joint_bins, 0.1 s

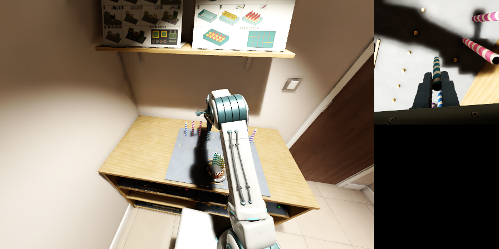R joints -23 45 -16 78 13 59 66, 651 145 957, 0 0 -100, 87 49 0, 12. Torso joints 531. Base. Camera 6 167 1550, 73 15 -66, 20 -98 0

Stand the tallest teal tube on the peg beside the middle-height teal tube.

125 117 127 149 127 119 128 21 128 128 128 128
